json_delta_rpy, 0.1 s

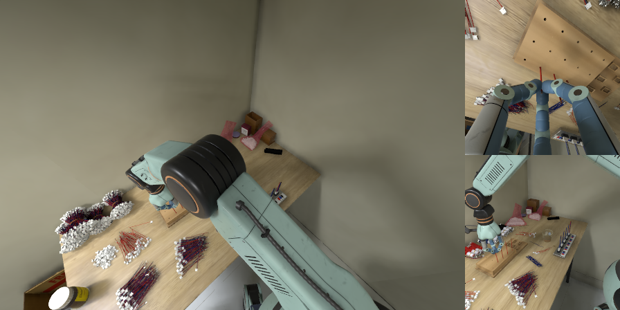R 369 454 115, 2 -6 -100, 62 -79 6, 0, tips 0 -9 146, 6 4 145, -5 3 146. Base. Camera 49 206 796, 65 -3 -76, -5 -100 0

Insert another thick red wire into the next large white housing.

{"arm": {"position": {"x": 0.0, "y": 0.0, "z": 13.0}}}
